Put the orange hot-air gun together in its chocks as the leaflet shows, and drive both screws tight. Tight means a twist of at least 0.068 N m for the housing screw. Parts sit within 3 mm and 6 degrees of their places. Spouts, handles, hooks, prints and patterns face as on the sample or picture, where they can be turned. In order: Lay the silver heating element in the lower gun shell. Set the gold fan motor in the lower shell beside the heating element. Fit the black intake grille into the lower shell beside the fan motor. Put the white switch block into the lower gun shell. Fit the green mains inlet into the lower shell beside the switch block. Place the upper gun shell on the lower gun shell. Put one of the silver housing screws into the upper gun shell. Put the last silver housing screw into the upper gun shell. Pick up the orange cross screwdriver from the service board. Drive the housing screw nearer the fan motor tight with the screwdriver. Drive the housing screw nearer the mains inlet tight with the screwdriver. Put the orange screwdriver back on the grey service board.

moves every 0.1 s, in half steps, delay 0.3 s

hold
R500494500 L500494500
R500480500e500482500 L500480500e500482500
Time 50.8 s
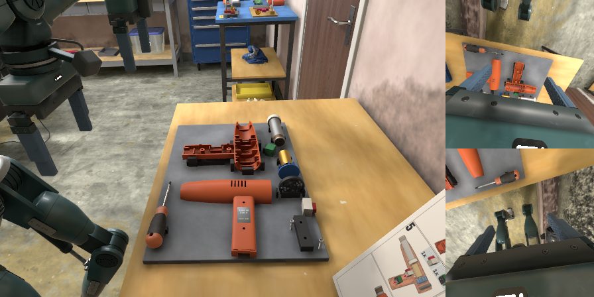C535 R437563346500600500495500400110e425520273 L453548409500600499505501600110e424507478

R500464500e500464500 L500464500e500464500
R500458500e500458500 L500458500e500456500
R500466500e500462500 L500466500e500462500
R500478500e500474500 L500478500e500474500
hold
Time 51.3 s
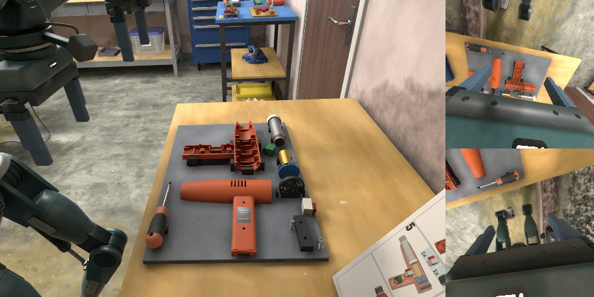C535 R437557346500600500495500400110e424516273 L453543409500600499505501600110e424503478

hold
hold
hold
hold
B506503501
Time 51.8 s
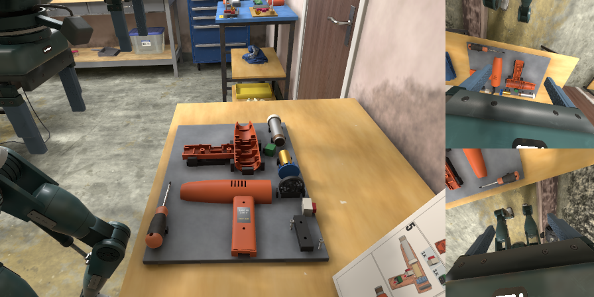C535 R437554346500600500495500400110e424511273 L453539409500600499505501600110e424497478

B518509504
B531516506
B541521508
B548525510
B551526510
B549525510
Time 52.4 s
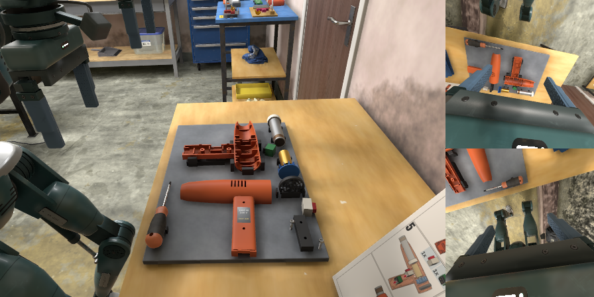C535 R444553350500600501496501400110e433510277 L460538413500600499504501600110e430497482

B544522509
B535517507
B523512504
B509505502
hold
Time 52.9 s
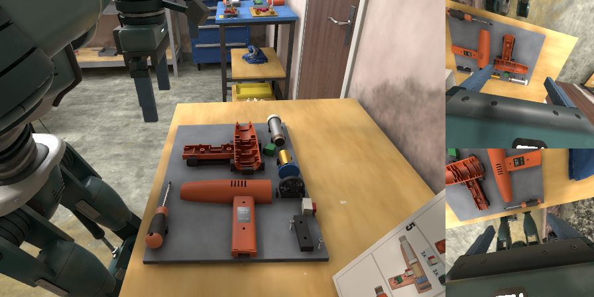C535 R473554366500600500500500400110e463510292 L486539430500600499500501600110e453497497

hold
hold
hold
hold
hold
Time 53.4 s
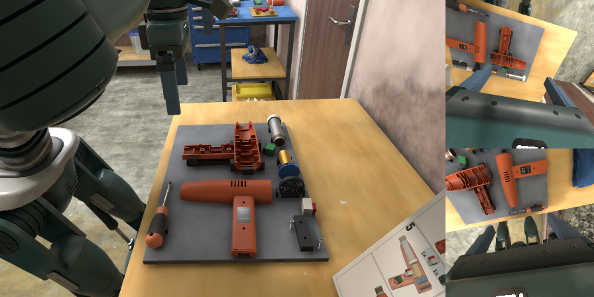C535 R478553369500600500501500400110e470510296 L491538433500600499499501600110e458497500

hold
E496499
E491497
E490496
hold
hold
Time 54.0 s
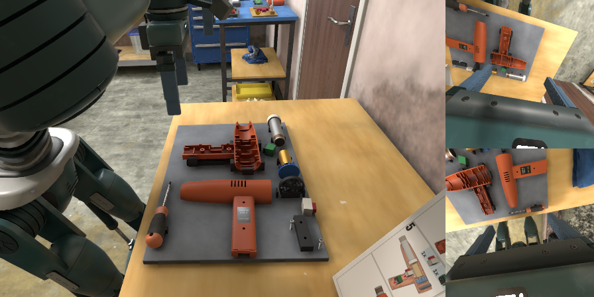C535 R479553369500600500501500400110e470510296 L491539434500600499499501600110e458497500

hold
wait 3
L502502500500498500460
L508510502500492500460
L520520506500482500460
L536538510500468500460
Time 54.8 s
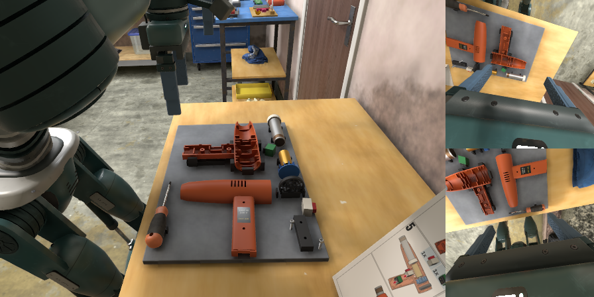C535 R479553369500600500501500400110e470510296 L491539434500600499499501600110e458497500

L550554512500456500460
L562568514500446500460
L570578517500440500467
L572582519500440498500e524528486
L572584519500440498500e524526482
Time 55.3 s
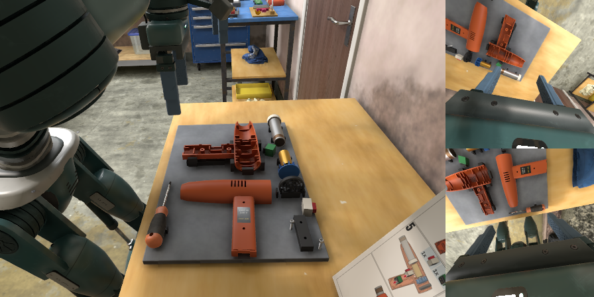C535 R479553369500600500501500400110e470510296 L499547436500600499476501597072e460500500

L570584517500440498500e526530480
L570586517500440498500e528538478
L566588517500436498500e530538472
L560590514500434498500e528538470
L554590512500438498500
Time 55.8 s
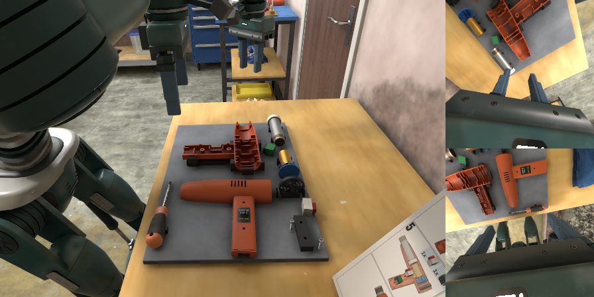C535 R479553369500600500501500400110e470510296 L518569441500600499427500568039e467509496

L544588510498444498500
L532576506498456498500
L520562504500470498500
L510542502500484498500
L504524500
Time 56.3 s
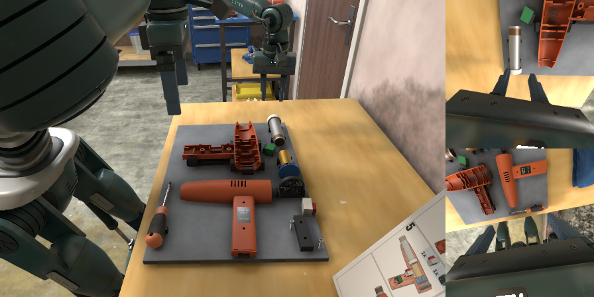C535 R479553369500600500501500400110e470510296 L534594445500600499401500516039e475521488

L502508500
L500502500500500500500
hold
hold
hold
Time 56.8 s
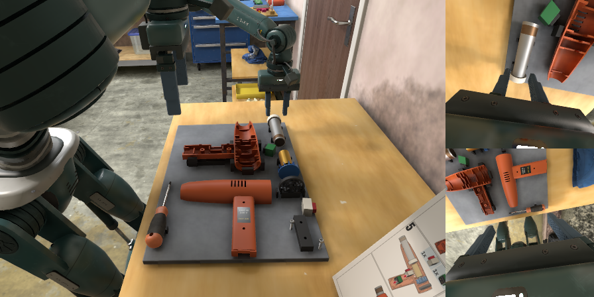C535 R479553369500600500501500400110e470510296 L537605445501600499400501501039e477526485

L500512500
L498524500
L498536500500498502500
L500540500
L500534500
L500520500
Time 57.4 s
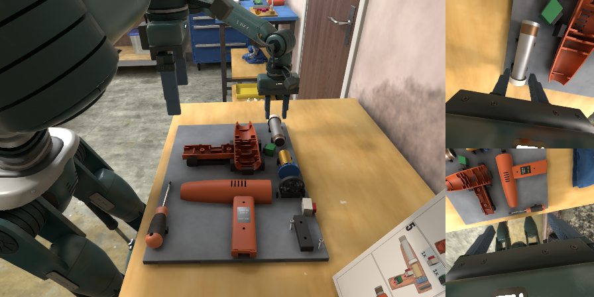C535 R479553369500600500501500400110e470510296 L537608445501600499400501501039e477528485

L500510500
hold
hold
hold
L500498500500500500487
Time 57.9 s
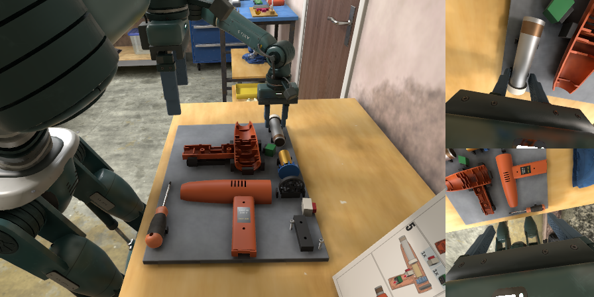C535 R479553369500600500501500400110e470510296 L537615445500600499400500500039e478532483

hold
hold
hold
hold
L500500500500500500493
L500500500500500500504
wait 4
L500496500
L500490500
L500482500
L498476498500494500500
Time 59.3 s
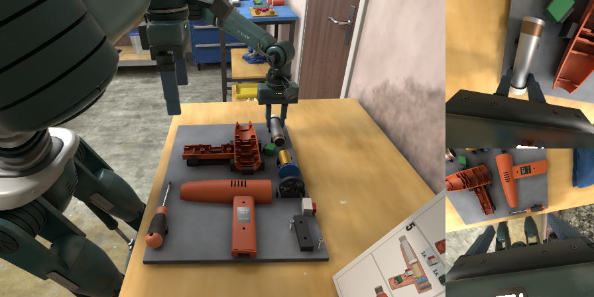C535 R479553369500600500501500400110e470510296 L537614445500600499400500500031e478532483

L496472496500482500500
L494472496500470500500
L492474496500454500500
L488480494500440500500e496474504
L484484492500432500500
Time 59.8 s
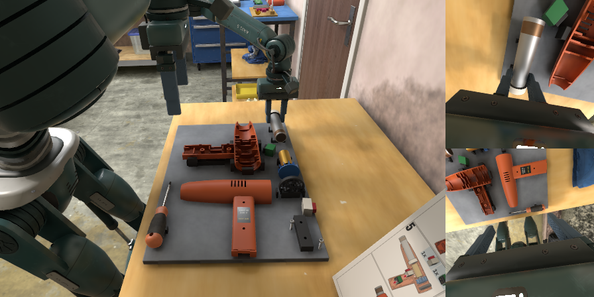C535 R479553369500600500501500400110e470510296 L536610445500600499400500494031e477529484

L482488490500428500500
L480490490500424500500
L480490490500422500500
L478492490500424500500
L476492488500422500500
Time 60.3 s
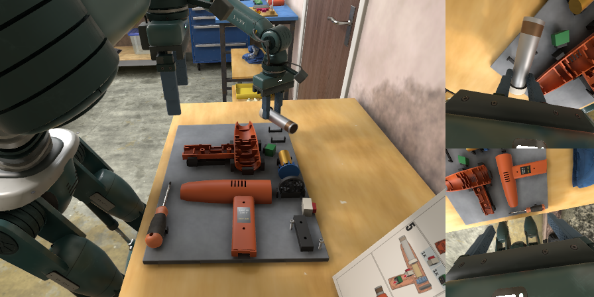C535 R479553369500600500501500400110e470511296 L533604443500600500419500441031e476523486

L476492486500424500500
L476492486500424500500
L474494488500422500500e496478502
L474496488500424500500e496476500
L476496486498424500500
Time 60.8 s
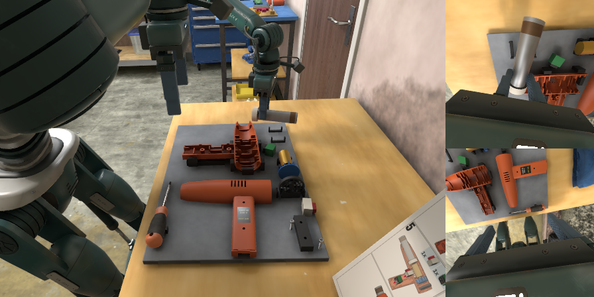C535 R479553369500600500501500400110e470511296 L527602440500600500479500402031e475519487

L476498486500422500500
L478496488500424500500
L478498490500424500500
L480500490500424500500
L482502490500424500500
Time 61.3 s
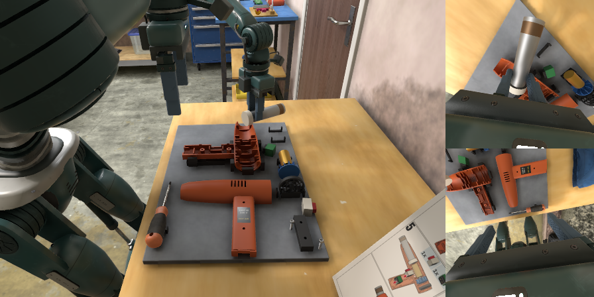C535 R479553369500600500501500400110e470511296 L520601436500600499550499414031e474514487

L484506492500426500500e500506504
L486510492500432500500
L490514494500448500500
L492514496500462500500
L494514498500478500500
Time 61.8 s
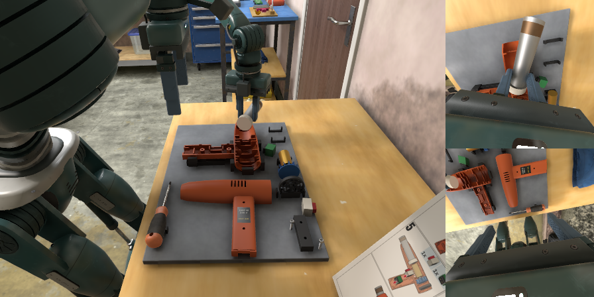C535 R479553369500600500501500400110e470510296 L514601433500600500596499474031e474513487

L498512498500490500500
hold
L500502500
hold
hold
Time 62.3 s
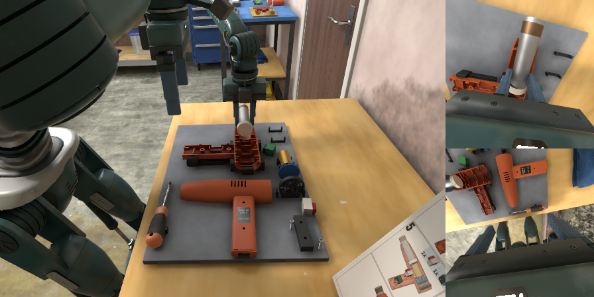C535 R479553369500600500501500400110e470510296 L513605432501600500600499499031e474514486

hold
L500502500
L500506500502498500500
L502510500
L502512500
L500510500
L500508502
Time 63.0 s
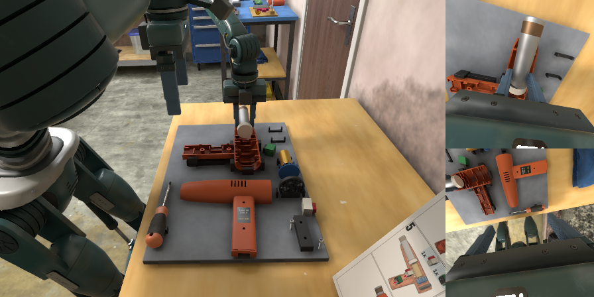C535 R479553369500600500501500400110e470510296 L513606432500600500600500500031e475515486

L500508502
hold
hold
L500506502
L500502502
L500500502
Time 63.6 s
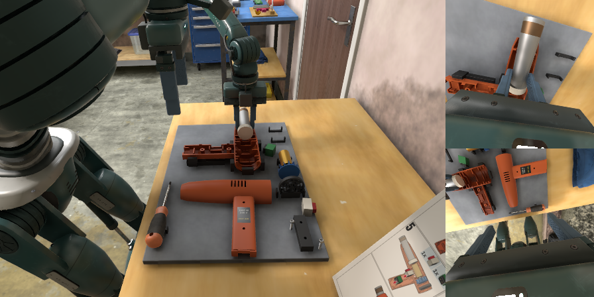C535 R479553369500600500501500400110e470510296 L513607432501600499600499500031e475516486

L500496502
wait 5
L500500498
hold
hold
L500502500
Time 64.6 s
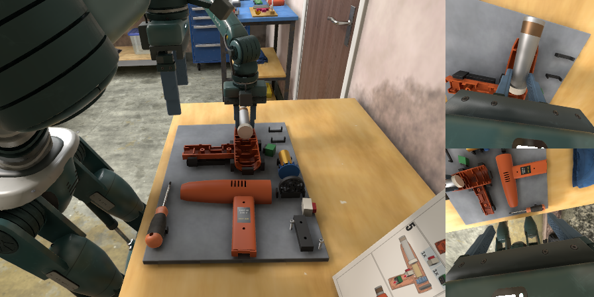C535 R479553369500600500501500400110e470510296 L513607432500600500600500500031e475515486

L500504500
L500504500500502500500
L500506500
hold
hold
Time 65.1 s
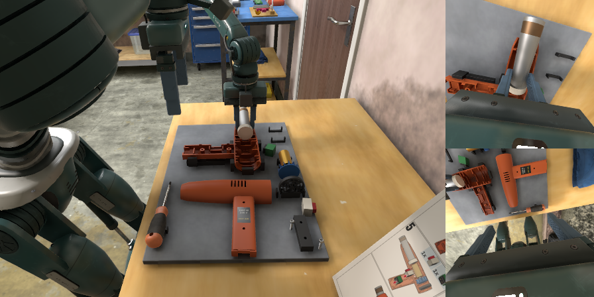C535 R479553369500600500501500400110e470510296 L513607432501600500600499499031e475515486

L500502500
L500500500
L500498500
L500496502
hold
L500498500
hold
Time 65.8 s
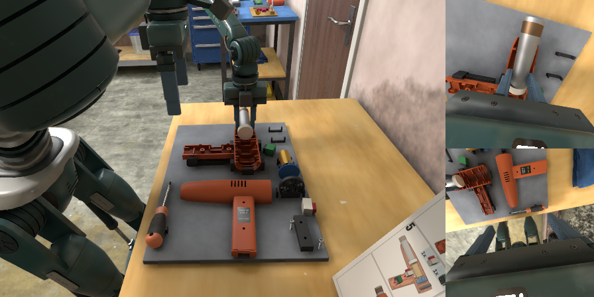C535 R479553369500600500501500400110e470510296 L513607432500600500600500499031e475515485

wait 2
L500500500498498500500
hold
L500500502
L500502500
L500506500
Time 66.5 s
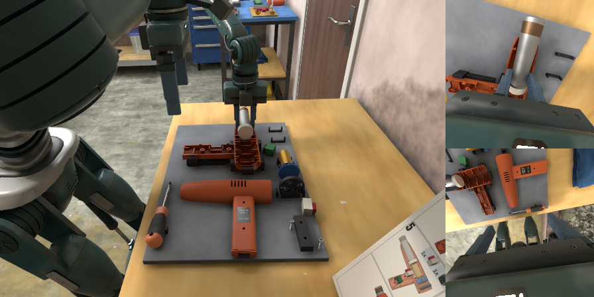C535 R479553369500600500501500400110e470510296 L513607432501600499600499500031e475515486

L500506500
hold
L500504502500500500500
hold
hold
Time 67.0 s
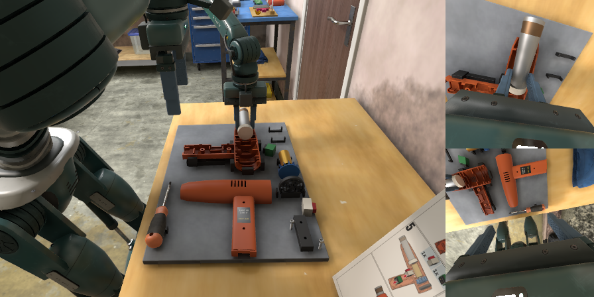C535 R479553369500600500501500400110e470510296 L513607432501600499600499500031e475516486

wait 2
L500500500
L500498500
hold
L500498500
hold
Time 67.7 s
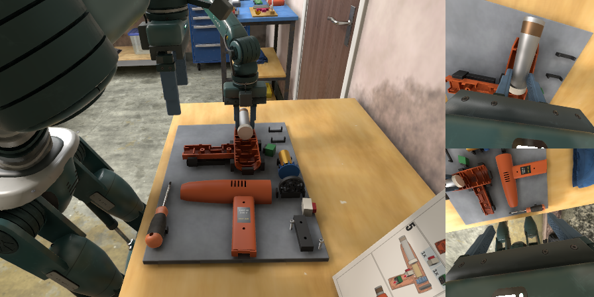C535 R479553369500600500501500400110e470510296 L513607432501600499600499500031e475516486

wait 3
L500498502
L500500502
L500502500
L500504500
L500504500
L500504500
